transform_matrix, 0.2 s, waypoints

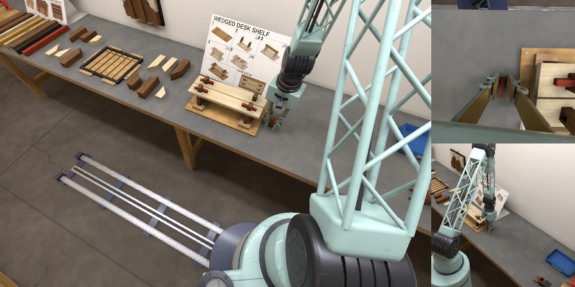R 583 -99 29, 0 0 -100, 61 79 0, 26. Base. Camera 48 205 780, 51 -4 -86, -7 -100 0
matrix: -0.794 0.608 -0.003 0.583 0.608 0.794 0.002 -0.099 0.004 -0.001 -1.000 0.029; gripper: 0.026
base: 0.000 0.000 0.000

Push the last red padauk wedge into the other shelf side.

matrix: -0.794 0.608 0.000 0.582 0.608 0.794 0.001 -0.099 0.000 0.001 -1.000 0.027
